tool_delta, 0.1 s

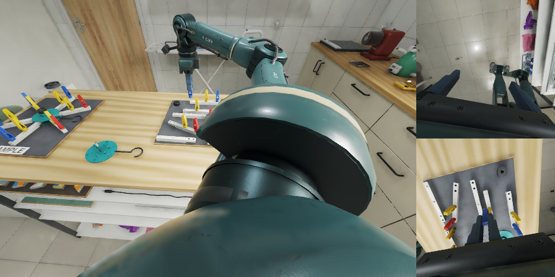R -77 306 622, 0 100 0, 6 0 100, 11. L -374 292 -258, 0 100 0, 43 0 90, 110. Base. Head -65 45. Camera 457, 0 70 71, 100 0 0

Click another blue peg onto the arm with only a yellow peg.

R523508533499500500489 L500500500 B500500500
